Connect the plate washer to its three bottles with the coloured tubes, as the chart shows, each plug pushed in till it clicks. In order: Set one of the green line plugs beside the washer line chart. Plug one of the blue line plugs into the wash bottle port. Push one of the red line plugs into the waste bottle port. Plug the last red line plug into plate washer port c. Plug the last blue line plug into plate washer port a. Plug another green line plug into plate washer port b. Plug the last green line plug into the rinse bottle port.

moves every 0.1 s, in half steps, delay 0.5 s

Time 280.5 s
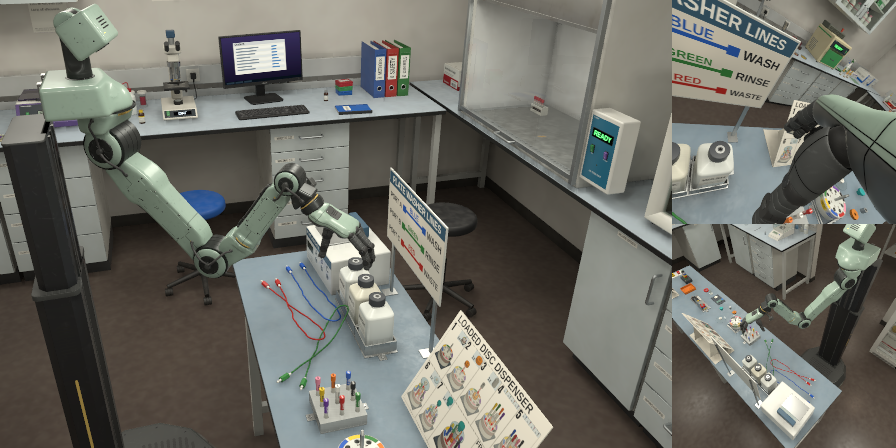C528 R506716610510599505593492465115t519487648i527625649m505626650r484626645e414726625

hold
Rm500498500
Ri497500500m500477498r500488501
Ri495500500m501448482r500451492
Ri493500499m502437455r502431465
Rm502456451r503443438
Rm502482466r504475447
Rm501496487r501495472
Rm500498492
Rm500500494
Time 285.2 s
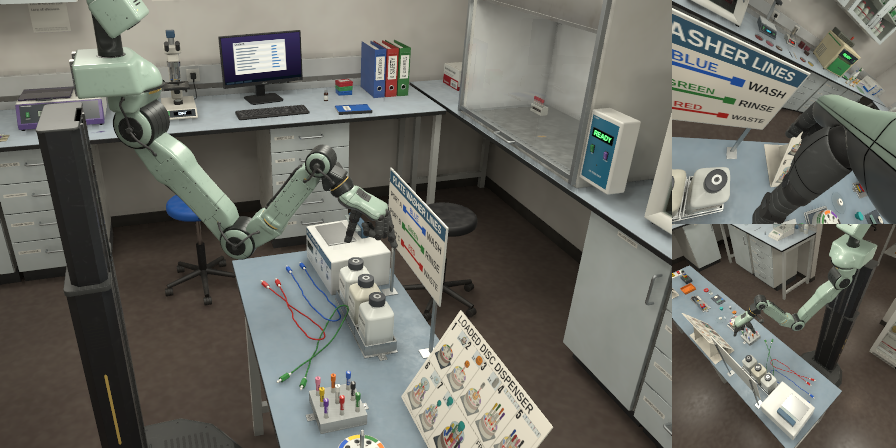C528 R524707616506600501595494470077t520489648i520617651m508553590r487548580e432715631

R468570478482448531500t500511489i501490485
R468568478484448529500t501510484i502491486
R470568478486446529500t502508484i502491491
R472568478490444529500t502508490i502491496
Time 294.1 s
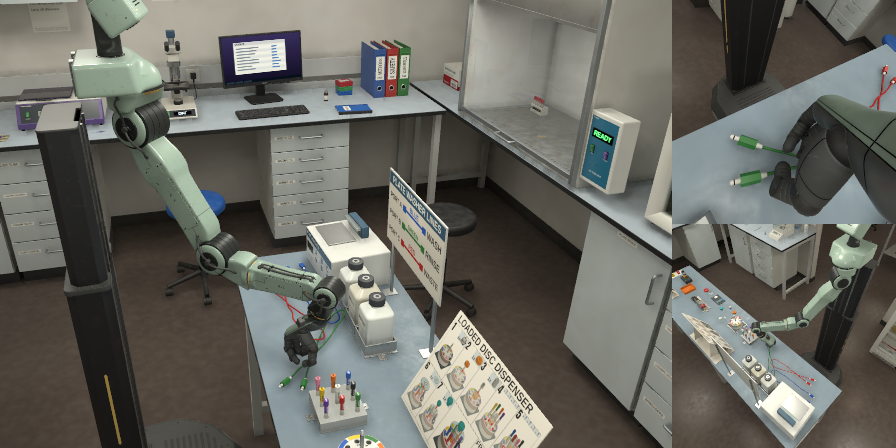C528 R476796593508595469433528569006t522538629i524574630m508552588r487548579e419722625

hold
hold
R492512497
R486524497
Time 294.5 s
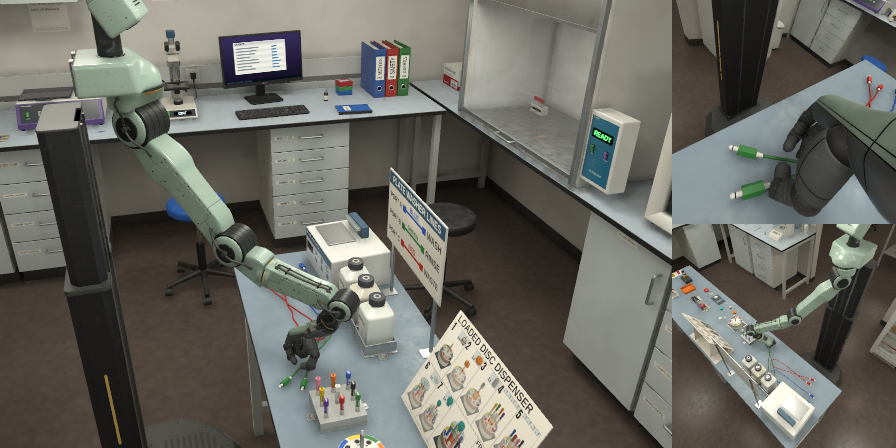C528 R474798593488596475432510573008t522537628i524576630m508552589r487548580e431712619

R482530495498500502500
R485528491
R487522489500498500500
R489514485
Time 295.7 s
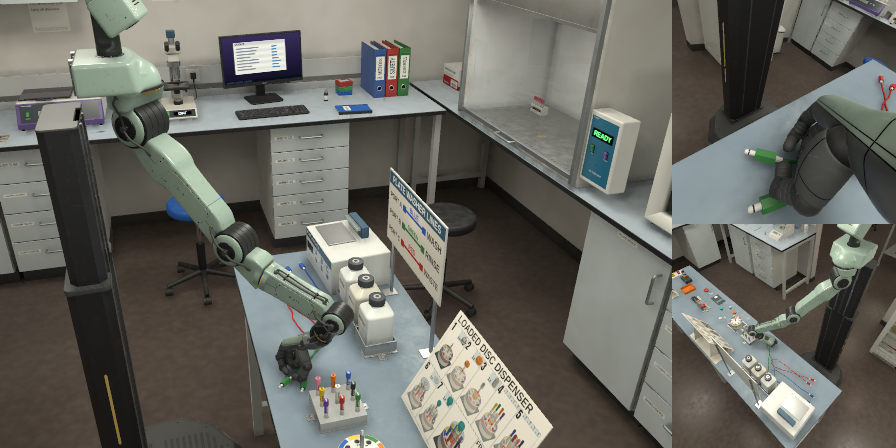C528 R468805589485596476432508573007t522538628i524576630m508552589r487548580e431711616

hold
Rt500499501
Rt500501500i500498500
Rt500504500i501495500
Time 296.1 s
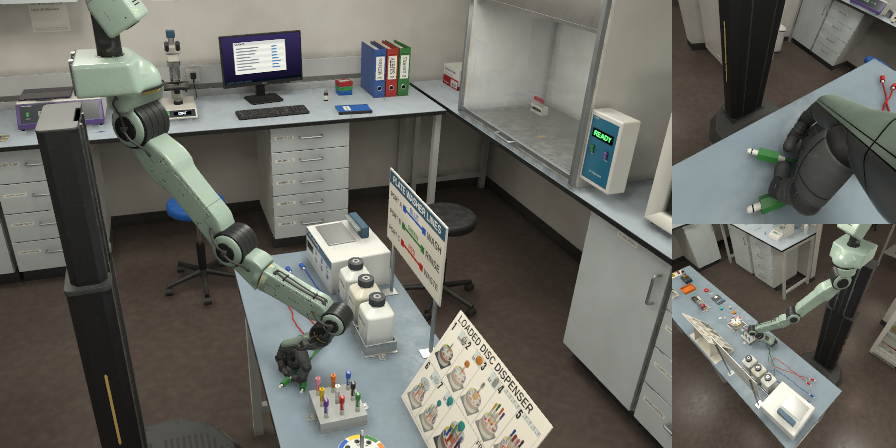C528 R468805589485596475432509573007t522538629i524576630m508552589r487548580e431711616

hold
Rt499504500i500495500
Rt499498500i500495500
Ri500495500
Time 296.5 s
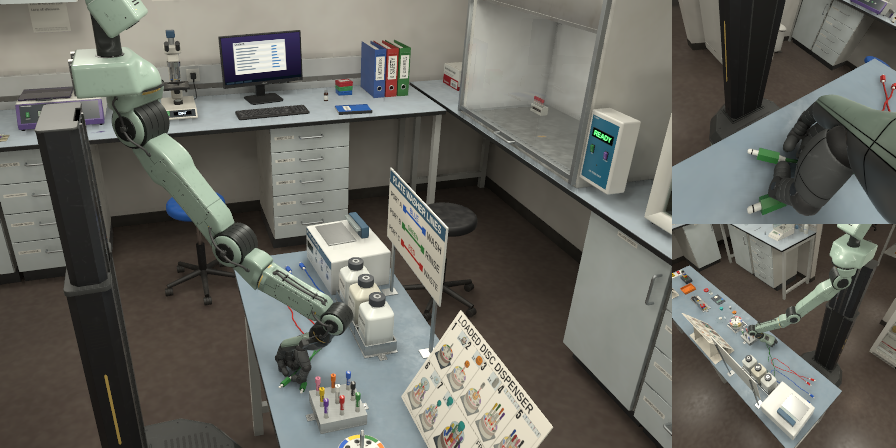C528 R468805588485596475432509573007t523538629i524576630m508552589r487548580e431712616

Rt499499500i500500499
Rt499504499i500498498m500500499r500501499
Ri501497498m500500497r500500497
Rm500500496r500500496
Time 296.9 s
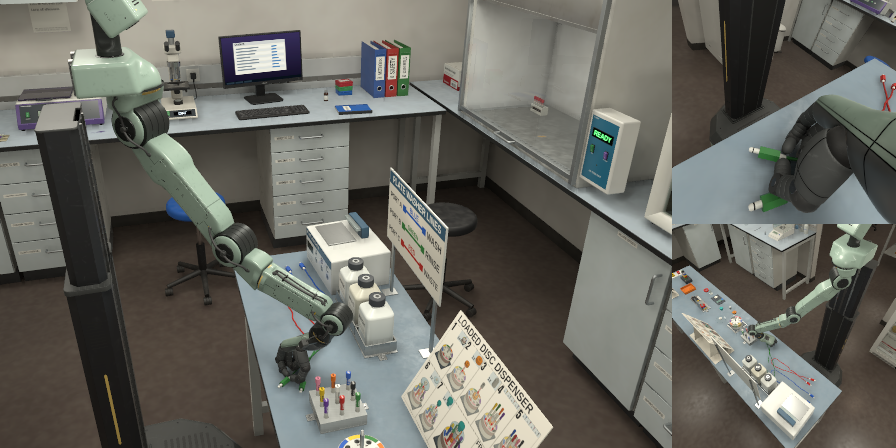C528 R467805588485596475432509573000t524542628i524571631m508552589r487548580e431712616

Rm500500496
Rt499503499i500497499m500500496r500500497
Rt499504499i500496499m500500496r500501497
R498504500502500500500t499505498m500500497r500501497
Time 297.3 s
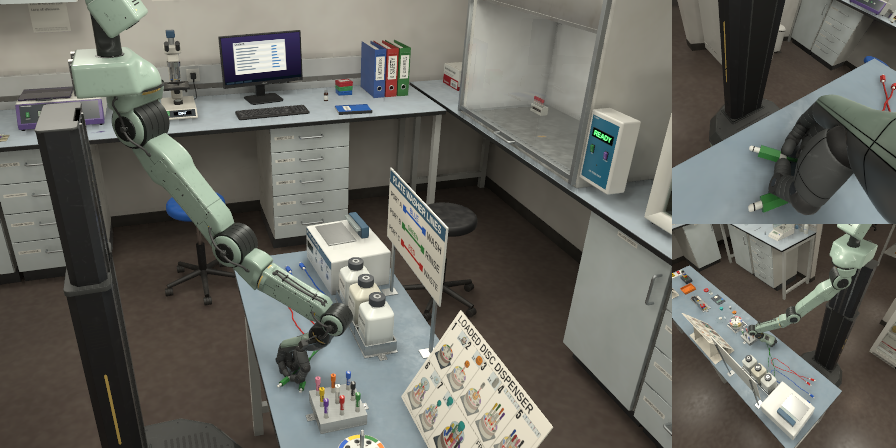C528 R467805588485596475432508573000t524542628i525568630m508552589r487548580e431712616

R503496490498500496500t499506498i501495498r500501498
R505486480495500490500i501494498
R509478483493500483500t500506498i501495498
R507476492493498481500i501494497m500501499r500501499
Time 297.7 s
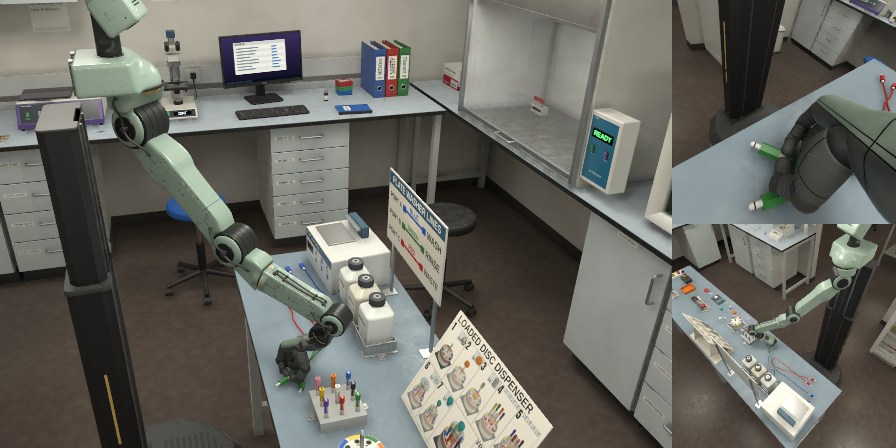C528 R467805588485596475433508573000t524543628i525567630m508552584r487548575e431711616

R508478499492498477500t500507497i501493496
R523488518492500469500t501508496i502492496
R539496539493498461500i502491496r500500499
R548496554493498455500t501509496i502491495m500500499
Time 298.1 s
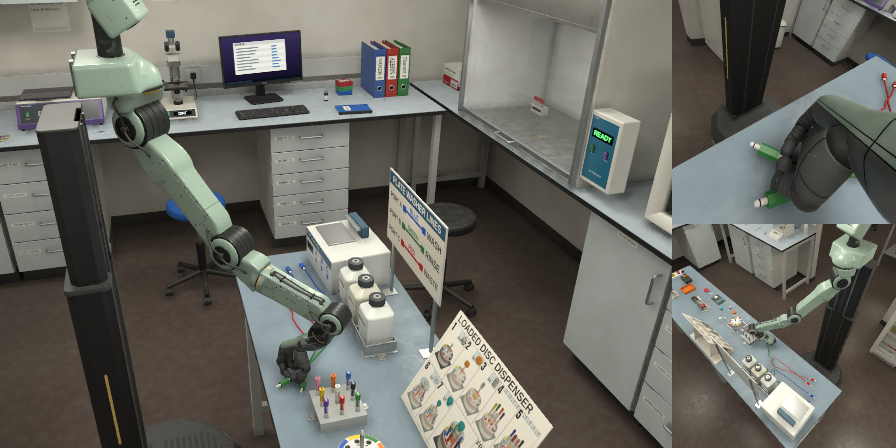C528 R468804586489596474433512573000t523545628i525565630m508552581r487550572e427715617

R555490568496498450500t501510495i501490494
R556478578500496446500
R552466582504496446500t501511494i502489493m500500499r500500499
R548456582506498448500
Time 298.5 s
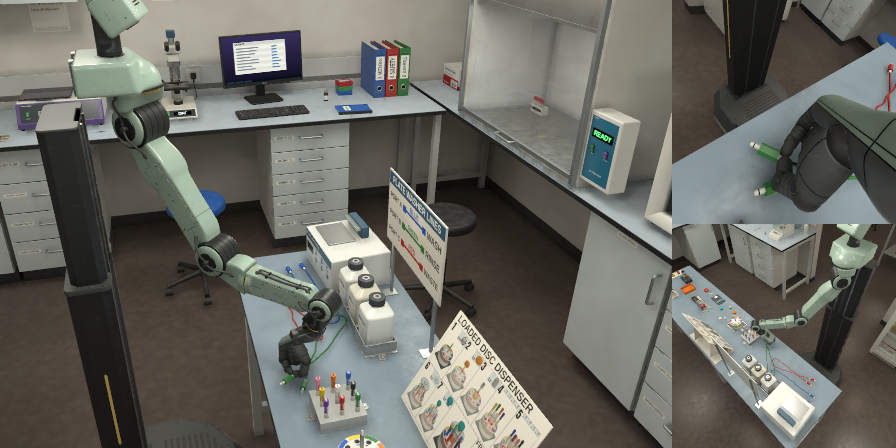C528 R472799586507595469437529572000t522545628i525565630m508553580r487550571e416723622

R544448583508498450500t502513494i503488493m500500499r500501499
R540442585512498453500i503487492m500500498r500501499
R534438585514498453500
R530432584515498455500t503513493i498485490r500500499
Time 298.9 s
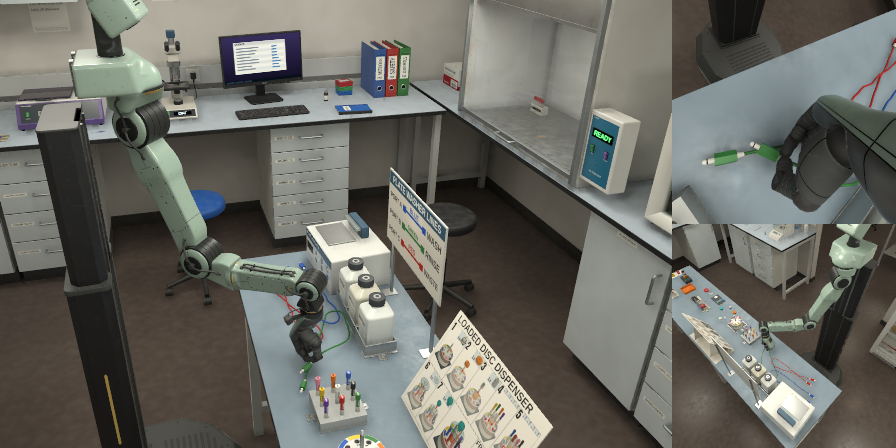C528 R485797600540585466450552569000t522545628i525565631m508553579r487550571e402731632

R524428584517498459500
R522426582521500461500
R520426582523500462500
R516424583527498462500m500501499r500501499
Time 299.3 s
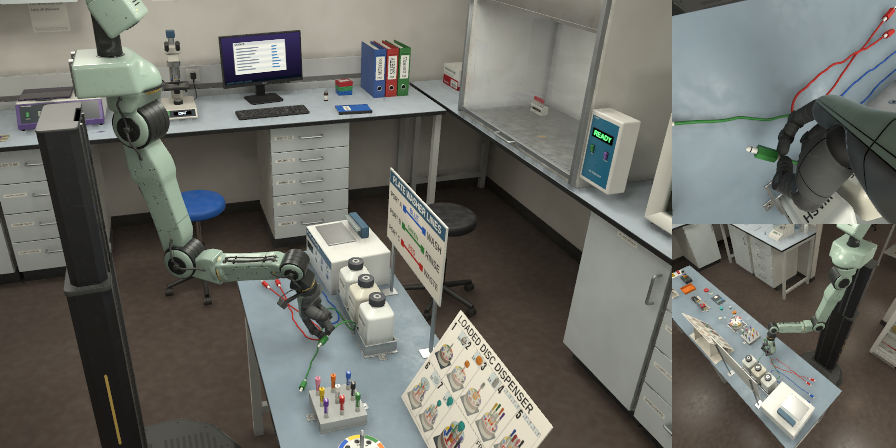C528 R497785618568567470471563572000t521546628i530565632m509553578r487551569e388735640

R514424583531498464500
R514424583535500466500
R514428581538502469500
R518434582542504471500
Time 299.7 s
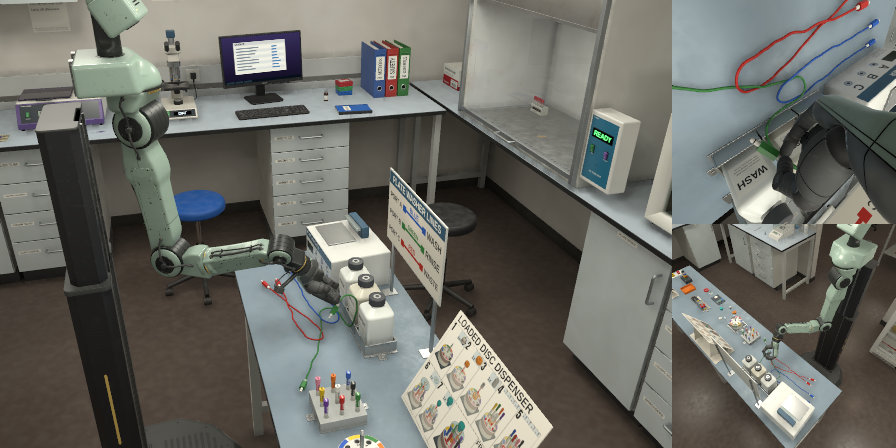C528 R503771634584549475488561578000t522546628i525565631m509553577r487551568e377737643

R522444580548504475500
R528462576551506482500
R537482567551508490500
R534506553542506495500t504514493
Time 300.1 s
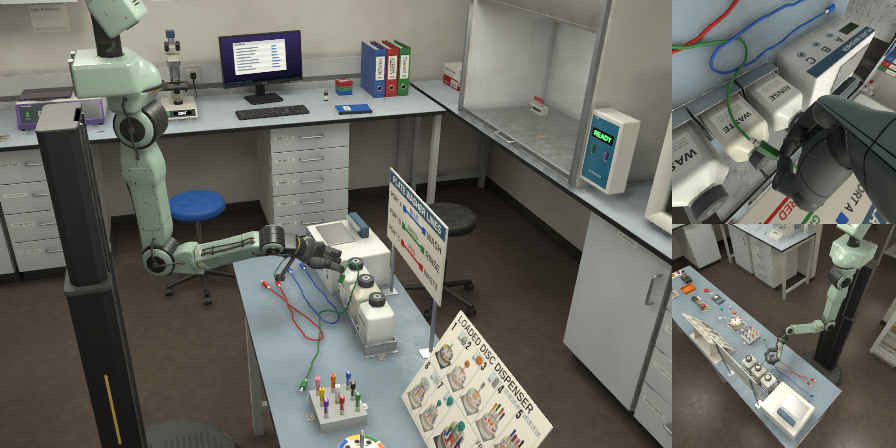C528 R507753652594529482503545589000t522546628i526565631m509554576r487552568e370737645

R522528530526504498500
R509532511
R502518504t503512494i502486491
Rt503510495i502488491
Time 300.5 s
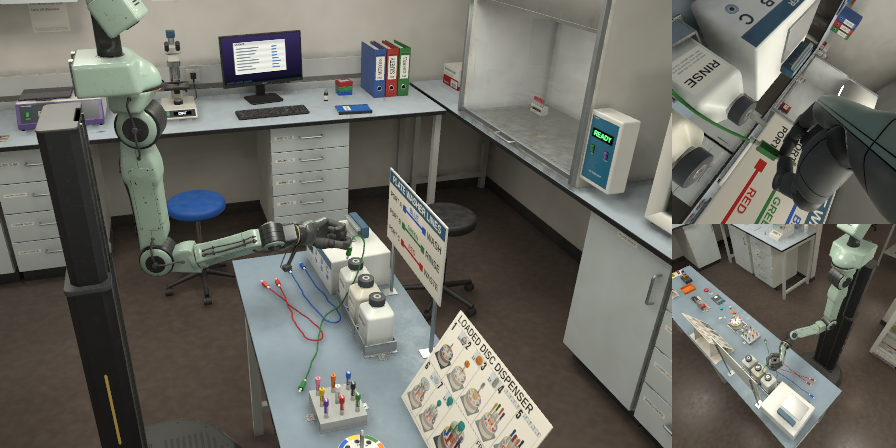C528 R513739671598516485514507599000t522546628i526565631m509554576r487552568e369737645

Rt501507497i501491494m500500499r500500499
R500500500502500500500t500505498i501494496
Rt500506498i501493497
Rt501507497i502492496
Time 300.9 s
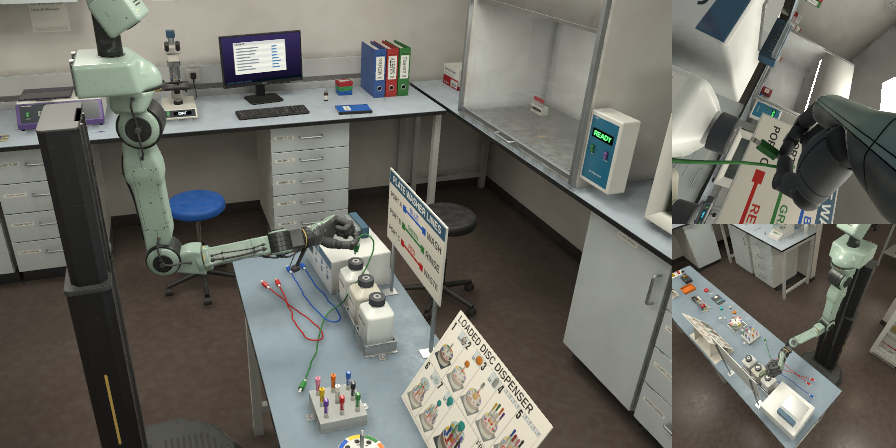C528 R518742678597517484518486597000t522547628i526565632m509554576r487552568e372737645

Rt501509496i502490494m500500501r500500501
Rt501510495i502489493
Rt501511494i501488492
Rt502513493i502487491
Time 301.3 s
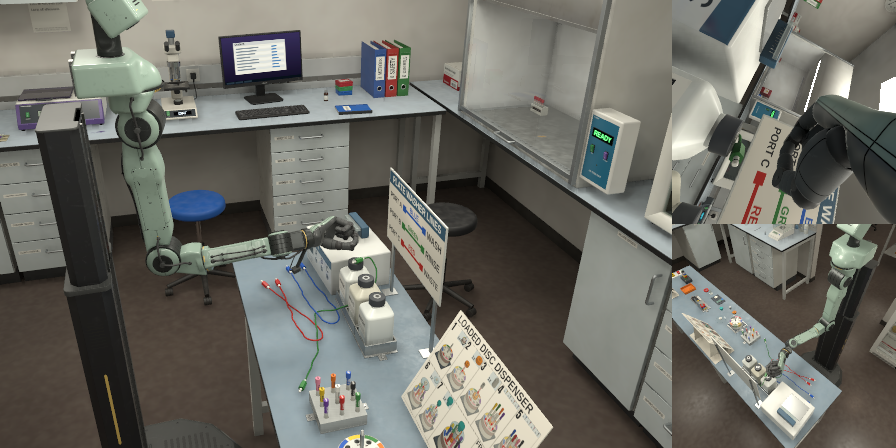C528 R518743679597517485518485597000t523549627i525563630m509554575r487552567e373737645

Rt501507496i501492495m500501497r499501497
Rt501502498i501496497
Rt500498500i501500500r500501498
Ri501501500m500499503r500499502
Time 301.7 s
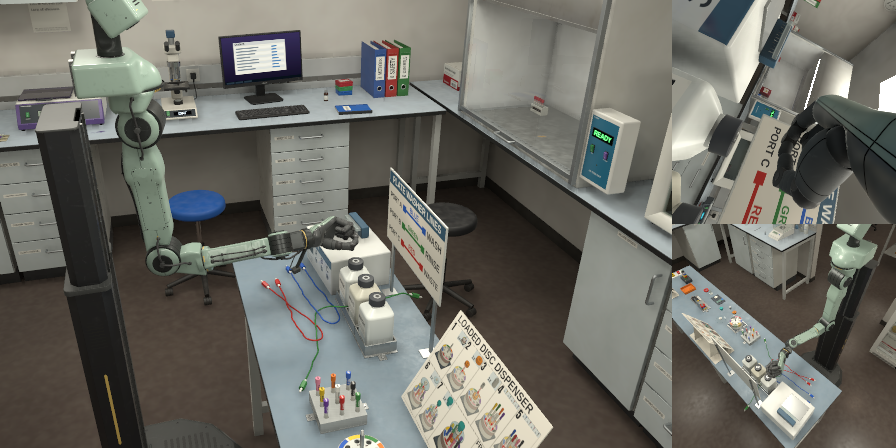C528 R518743678597517485518485597000t523549627i527562630m509554576r487552567e372737645

Rm500498505r500498505
Rm500498506r500498505
Rt500503499i500496498m500499505r501498505
Rt501508496i501491495r500499502
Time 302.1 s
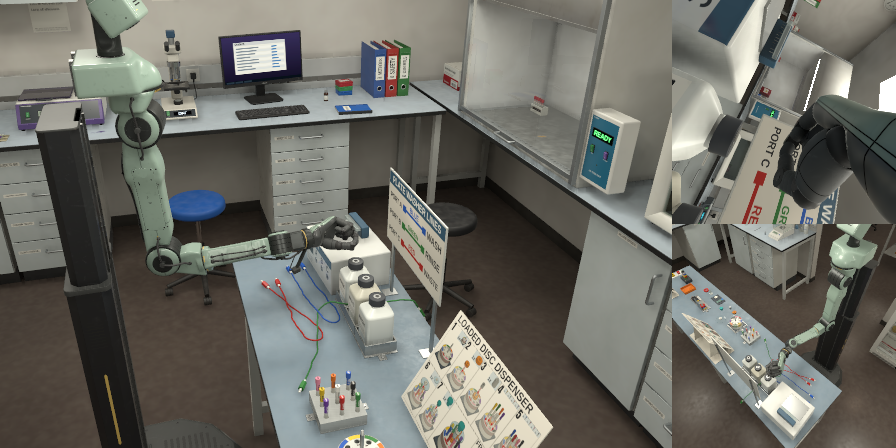C528 R518743678597517485518485597000t522549627i525562630m509555574r486553566e372737645

Rt502510494i502489493m500501498r500501498
Rt501505498i501495497m500500496r500501497
Rt501500500i501500500m500500497r500501497 B498500500
Rt500498501i500502501m500501497r500501498 B489500500
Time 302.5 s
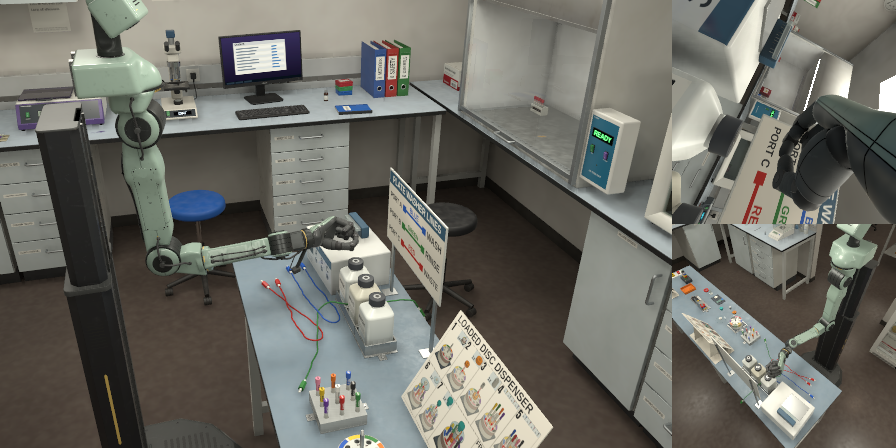C528 R518743678597517485518485597000t522547627i526564631m509553577r486551569e372737645

Ri500502500m500500501r500500501 B475500500
Rm500500503r500499503 B464500500
Rt501503498i501497497m500499505r500499504 B460500500
Rt502509496i502491495m500500503r500499502 B465500500
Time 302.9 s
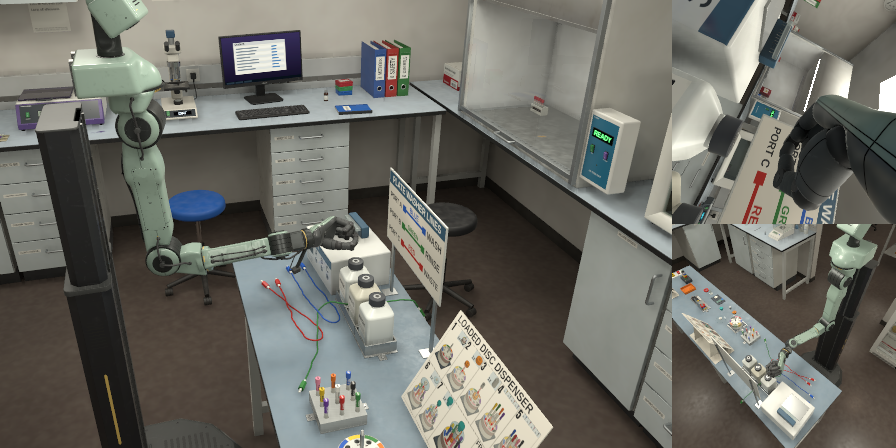C528 R518743678597517485518485597000t522548627i525562629m509553578r486551570e372737645

Rt502513493i502488493m500500499r500500499 B476500499
Rt501508496i500492496m500500496r500501497
Rt501503498i500497498r500501497
Rt501498501i501501501m500500497r500501497
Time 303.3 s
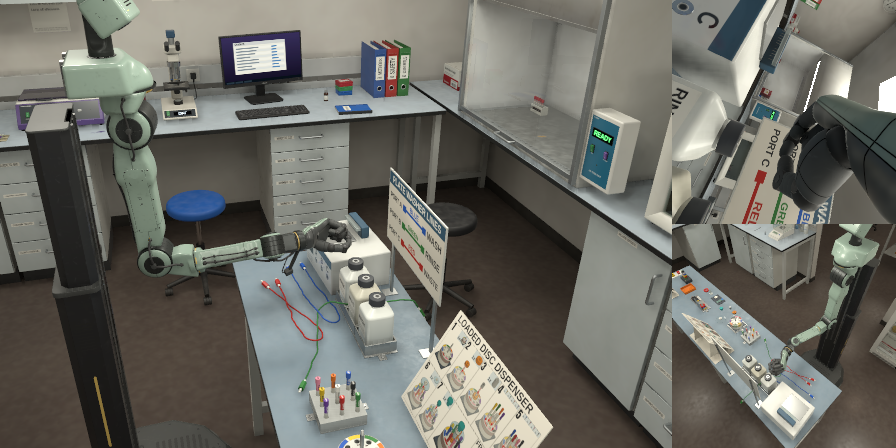C528 R510744676597517485518485597000t522547627i526564630m509553578r486551570e363737642

Rt500497501i499502501m500501498r500501498
Ri499502501m500500501r500500501
Ri499500500m500500504r500499504
Rt502506497i501494497m500499505
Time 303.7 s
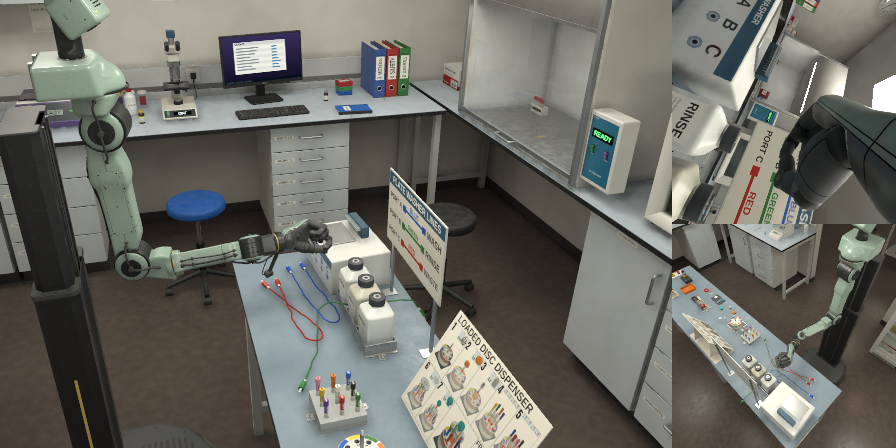C528 R497743672597517485518485597000t521549626i526562629m509553579r486550570e353737639

Rt502512494i502488493m500500502
Rt502512494i502489493m500500498r500500498
Rt502506497i502495497m500500497r500501497
R492494501502500502500t502504498i502497498
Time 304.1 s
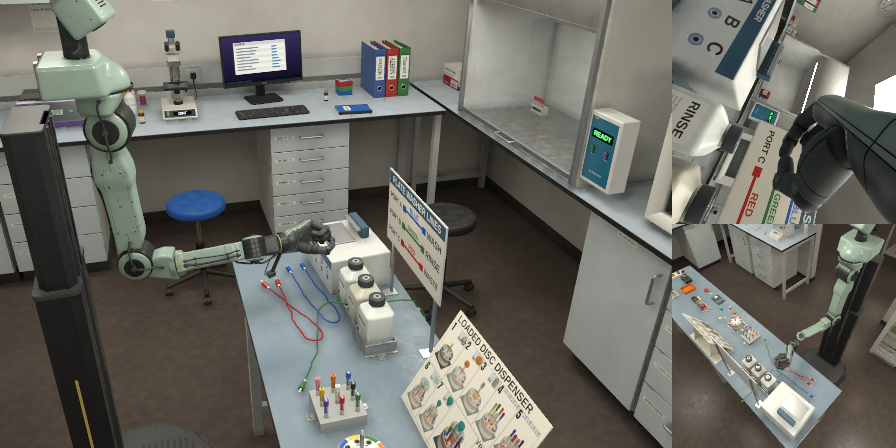C528 R499743672597517485518485597000t521547627i526564630m509554576r486552567e353737639

R477484506509498509500t501498500i501503500m500500502r500499502
R463476511517494517500t500491501i499510501m499500507r500497508
R453470517520494524500t499487502i498514502m499501509r500498509
R447468518524494528500t499490502i498511502m500500508r500499507
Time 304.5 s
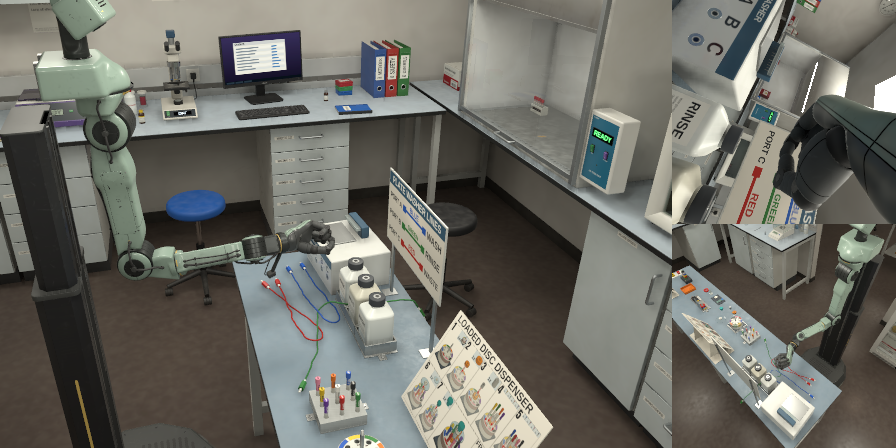C528 R499743672597517485518485597000t522549626i525561629m509553580r486551571e353737639

R442472520528494532500t500496501i498505501m500500505r500500504
R442478524529496536500
R442484530529498540500t500501501i499499500
R439492536533498545500t500501500
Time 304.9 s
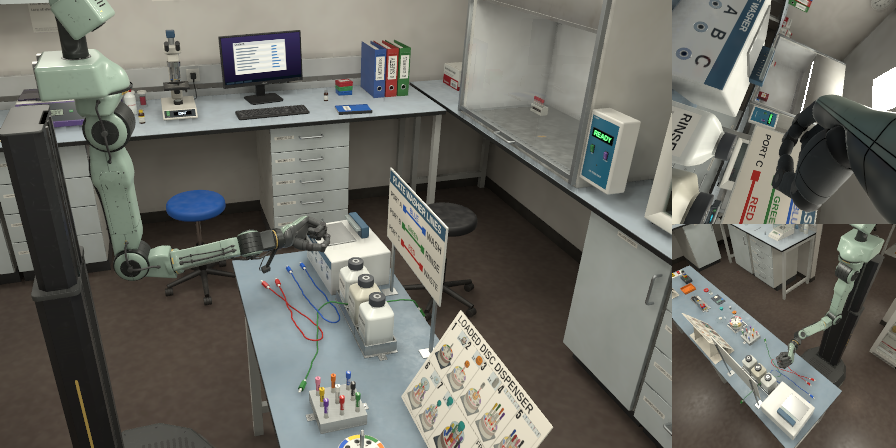C528 R495741673597522487517481597000t522547626i527564629m509553579r486550570e350737639

R439504540535500549500
R443518542532502552500t500501500
R451530545530504552500
R461542545530506552500
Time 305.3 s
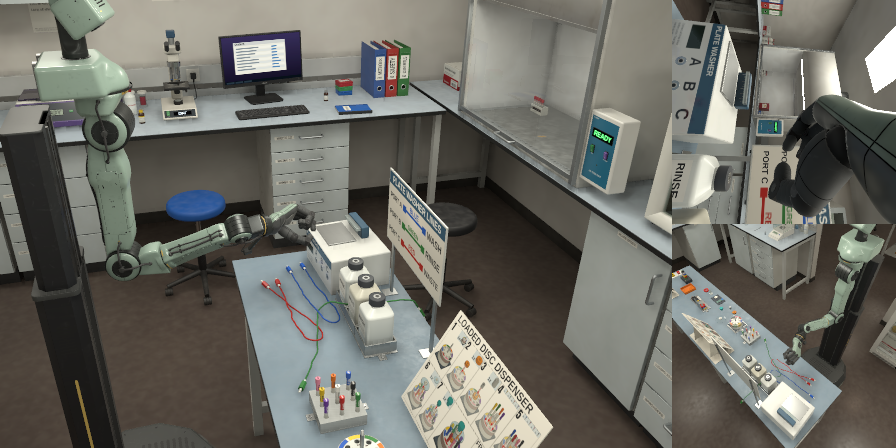C528 R481736679588548499520465591009t522537628i524576631m508553589r486548579e345737638

R471556546528510552500t500501500
R481566547524512552500
R487574547520514552500
R495582546519516547500
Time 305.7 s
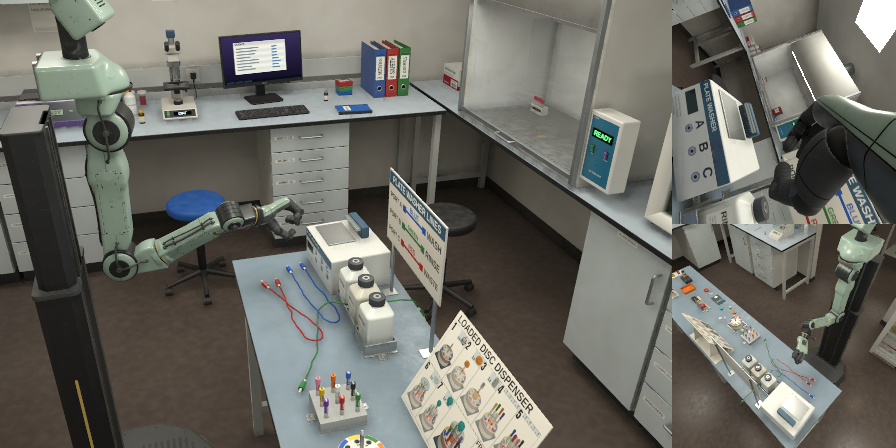C528 R467738688566574514536453581008t522537628i524575631m508553589r486549580e343737637

R503590546517516545500
R511594545515518543500
R517594541513518539500
R521594540509518535500
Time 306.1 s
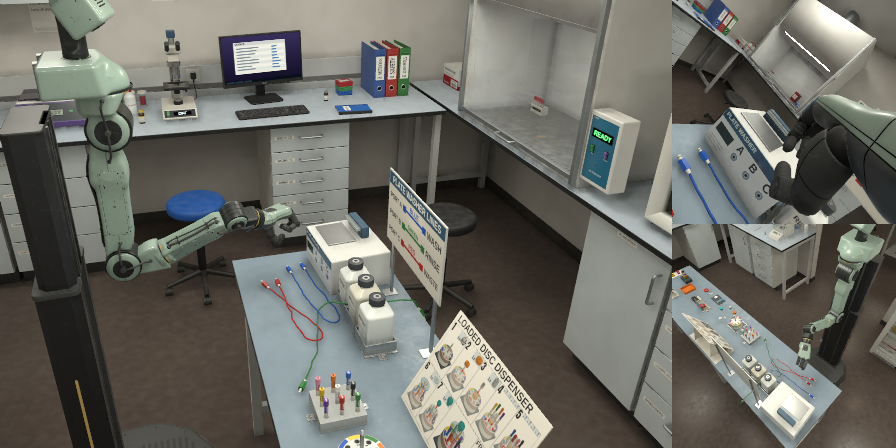C528 R459750699535590528560456567007t522538629i524575631m508553589r486549580e346737638

R521590536508518529500
R516580529504514522500
R510566525503510514500
R503552520
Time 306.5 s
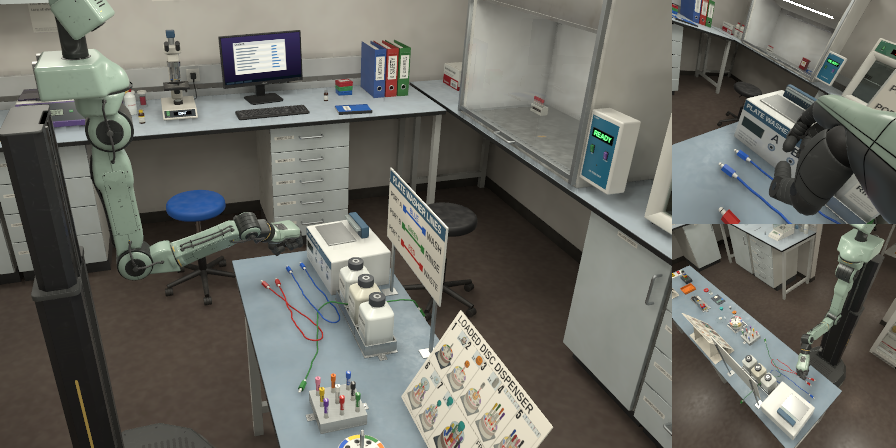C528 R458770709506593537580474554007t522538629i524575631m508553589r486549580e353737640

R497534512500502500500
R498516504
R500502500
hold
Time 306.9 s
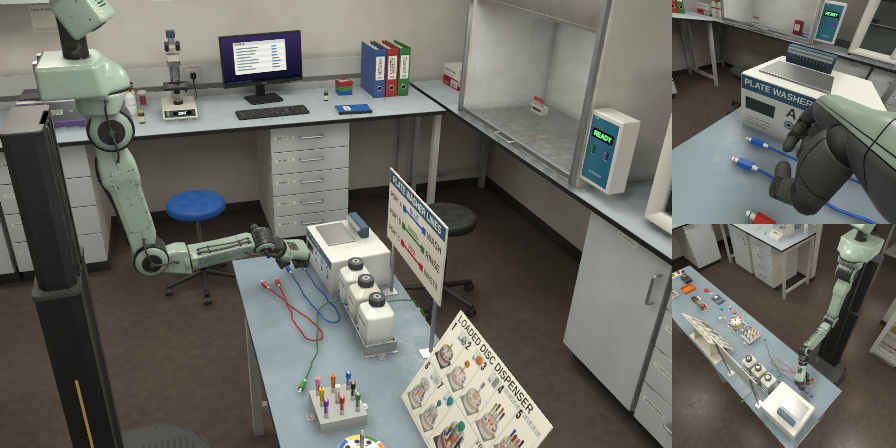C528 R461788717490590543590489543007t522539629i524575631m508553589r486549580e363736644

hold
R496512506
R491524509
R489530513
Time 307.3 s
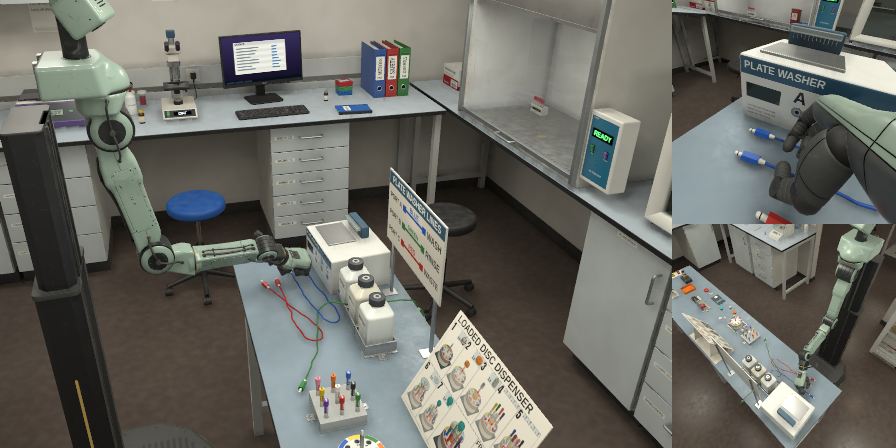C528 R462797721487589544591493540007t522539629i524575631m508553589r486549580e366736646

R491528515
R493522518
R495514518
R497508520
